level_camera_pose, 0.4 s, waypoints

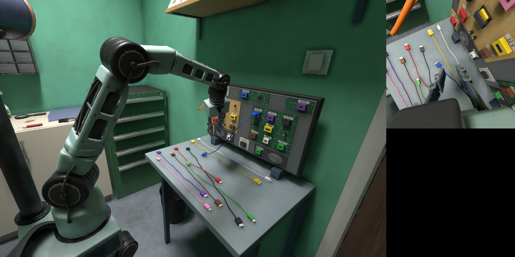R 114 326 798, 7 91 41, 92 -22 34, 34. Base. Camera 488, 1 37 93, 100 -2 0
R528582449507591541592478534034 B500500500

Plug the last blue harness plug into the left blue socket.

R519599455494597525567485573034
